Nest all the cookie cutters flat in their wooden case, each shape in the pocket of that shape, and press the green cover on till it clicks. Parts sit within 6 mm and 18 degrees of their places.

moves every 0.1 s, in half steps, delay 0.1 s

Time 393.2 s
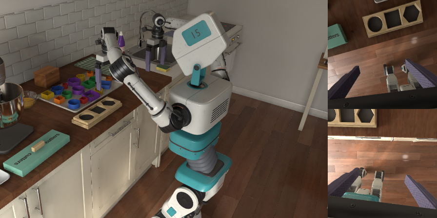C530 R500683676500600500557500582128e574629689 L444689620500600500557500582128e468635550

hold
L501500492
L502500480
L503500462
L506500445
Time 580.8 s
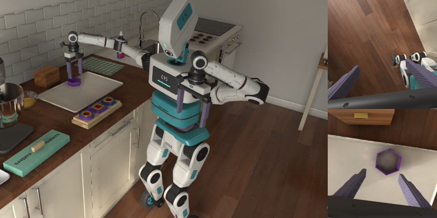C530 R367739748501600499548500588090e441682758 L542683542500600500433500574128e609650550

R480530526
R491522509
hold
R500502500
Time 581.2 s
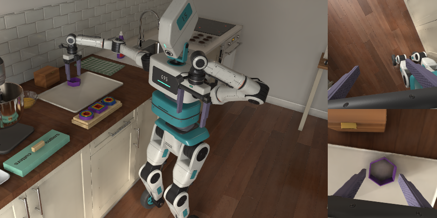C530 R363745753500600500547500588090e438683755 L542683542500600500433500574128e609650550

hold
hold
R500510500
R500518500
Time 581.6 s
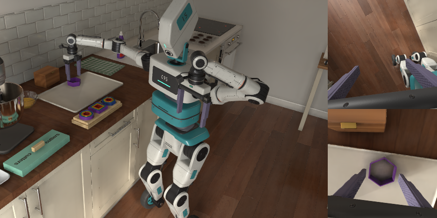C530 R363745753500600500547500588090e438683755 L542683542500600500433500574128e609650550

R500528500
R500532500
R500526500
R500514500
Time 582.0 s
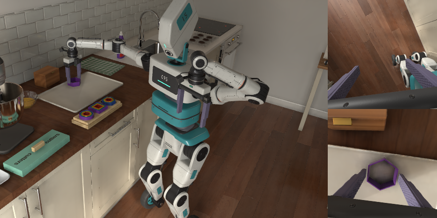C530 R363751753500600500547500588090e438683756 L542683542500600500433500574128e609650550

R500506500
hold
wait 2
R500500500500500500484
hold
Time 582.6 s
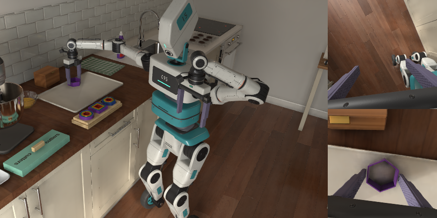C530 R363752753500600500547500588090e439683756 L542683542500600500433500574128e609650550

hold
hold
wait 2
R500492500500500500490
R500478500
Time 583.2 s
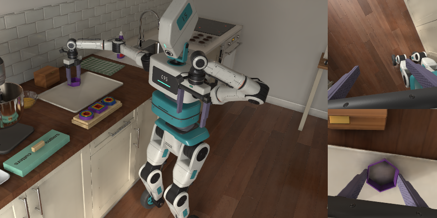C530 R363752753500600500547500588080e439683756 L542683542500600500433500574128e609650550

R502460500
R504440498500498500500
R519432482500494500500
R541436459500490500500
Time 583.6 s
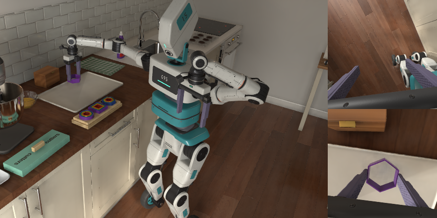C530 R364744753500600500547500588080e439683756 L542683542500600500433500574128e609650550

R560452441500486500500
R571474430498484498500e541496533
R576490426498484496500e538500527
R578498424498484496500e536494523
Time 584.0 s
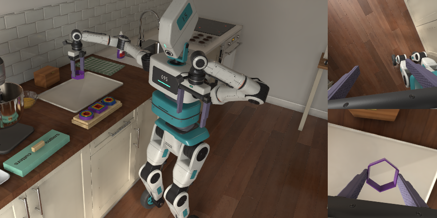C530 R375733741499600501538500592080e447681762 L542683542500600500433500574128e609649550

R578502424498482496500e525494516
R578502422498482498500
R578502424498482498500
R578502424498482496500
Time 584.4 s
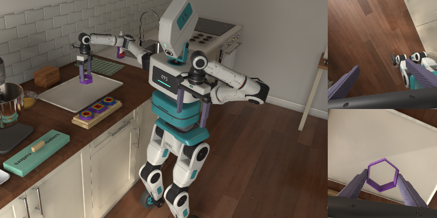C530 R392733725499600501526500597080e453680766 L542683542500600500433500574128e609649550

R578502422498482496500
R576502422500482498500
R576500424500482498500
R578500424498484498500
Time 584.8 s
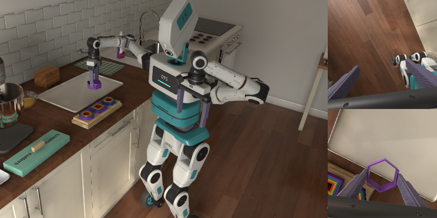C530 R408733708499600501513499599080e454679767 L542683542500600500433500574128e609649550

R578502422498484496500
R576504424498484496500
R569510432498488498500
R554518446500492498500
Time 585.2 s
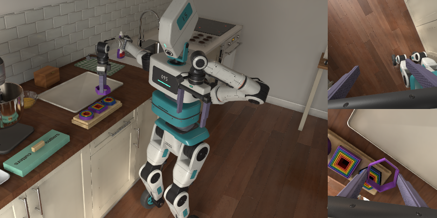C530 R425733692499600500501500600080e447680762 L542683542500600500433500574128e609649550

R535522465500494496500
R517520483
R506514494
R502506498498500500500
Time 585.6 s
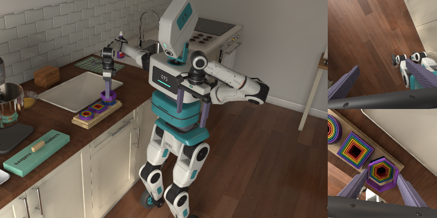C530 R433737684500600501496499600080e441681758 L542683542500600500433500574128e609649550

hold
hold
R500500500
R500502500
R500508500
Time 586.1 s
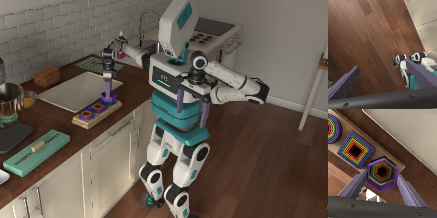C530 R433738684500600500496500600080e441681758 L542683542500600500433500574128e609649550

R500512500
R500512500
R500510500
R500510500
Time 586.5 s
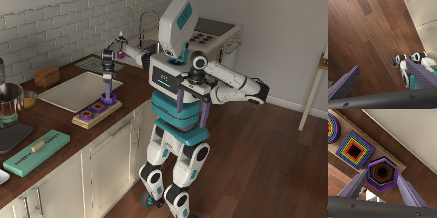C530 R433740684500600500496500600080e442681758 L542683542500600500433500574128e609650550

R500510500
R500512502
R500512502
R500510500
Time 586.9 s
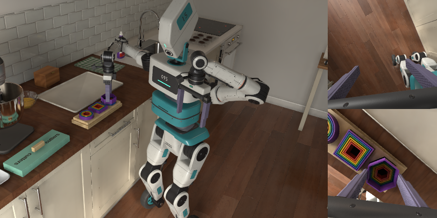C530 R433743684500600500496500600080e442681759 L542683542500600500433500574128e609650550

R500510500
R500512500
R500512500
R500510500
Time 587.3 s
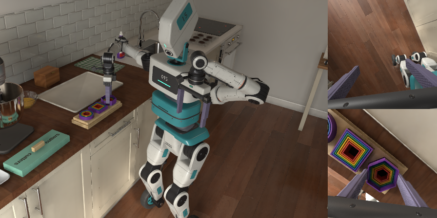C530 R433745684500600500496500600080e442681759 L542683542500600500433500574128e609649550

R500510500
R500512500
hold
hold
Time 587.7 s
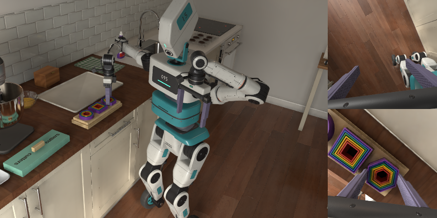C530 R433748684500600500496500600080e442681759 L542683542500600500433500574128e609649550

R500500500500500500510
R500500500500500500507
hold
hold
hold
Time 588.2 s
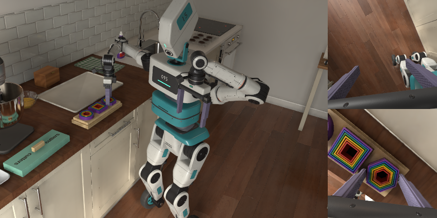C530 R433748684500600500496500600087e442681759 L542683542500600500433500574128e609649550

R500490500
R500478500
R500460500
R500444500
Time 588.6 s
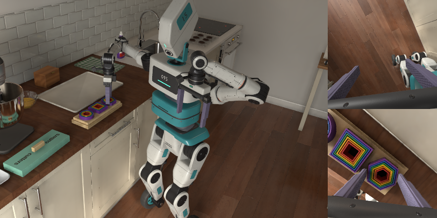C530 R433744684500600500496500600087e442681759 L542683542500600500433500574128e609649550

R500440500
R500446500
R500460500
R500476500
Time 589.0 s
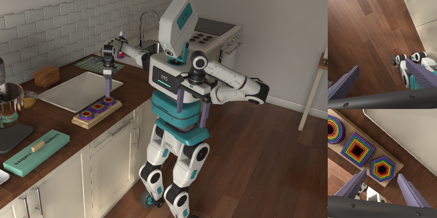C530 R433732684500600500496500600087e441681758 L542683542500600500433500574128e609649550

R500490500
hold
hold
hold
B500500503
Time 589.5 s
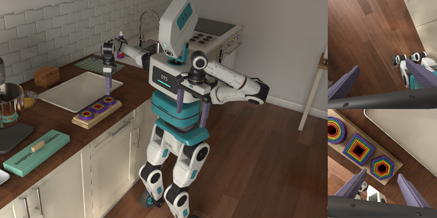C530 R433730684500600500496500600087e440681757 L542683542500600500433500574128e609649550

B500500509
B500500517
B500500525
R500500498 L502500500 B500500532
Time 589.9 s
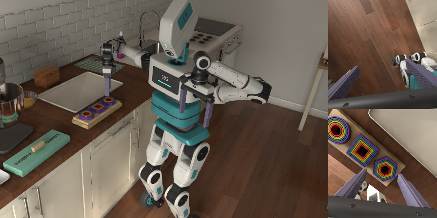C530 R432730680500600500493500600087e437681754 L547683542500600500430500572128e612649552

B500500539
B500500545
B500500552
B500500558
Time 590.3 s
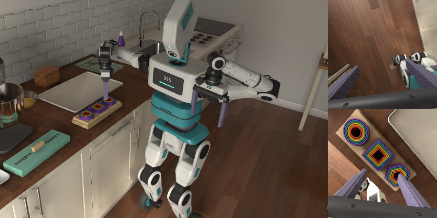C530 R431730666500600500480500598087e427682741 L562683544500600500422500563128e624650561

R500500498 B500500563
L502500500 B500500567
B500500572
B500500576
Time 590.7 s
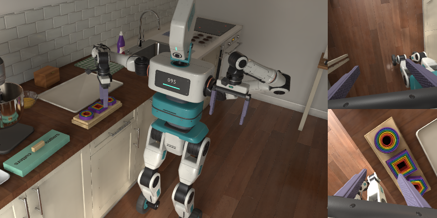C530 R432730644500600500461500592087e414682718 L585683550500600500411500546128e642650579

B500500578
B500500580
B500500582
B500500583
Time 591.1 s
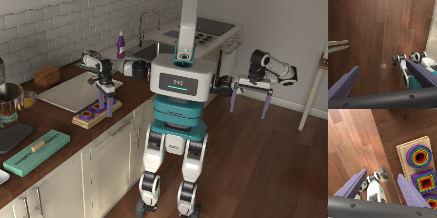C530 R440730619500600500440500580087e405682686 L611683564500600500403500523128e659650605

B500500583
B500500582
B500500581
B500500579
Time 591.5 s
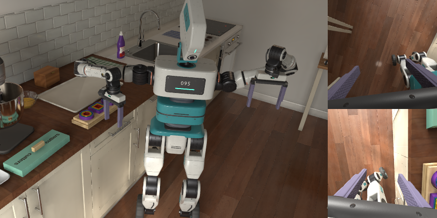C530 R454730595500600500422500563087e403682651 L633683585500600500400500498128e670650636

B500500576
B500500572
B500500568
B500500563
